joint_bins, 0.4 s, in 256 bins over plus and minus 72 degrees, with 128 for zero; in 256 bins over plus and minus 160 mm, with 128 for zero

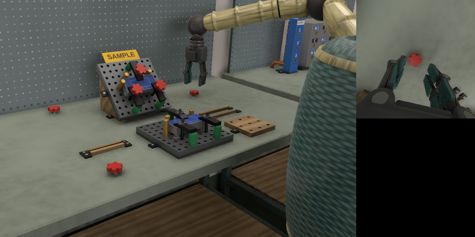R joints 119 32 51 79 -59 -75 -81, 881 -240 74, -2 2 -100, -91 -41 1, 53. Torso joints 488. Base. Camera -259 804 489, 71 -60 -36, -63 -77 3

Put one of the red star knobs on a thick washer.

126 128 127 126 128 129 126 121 128 128 128 128
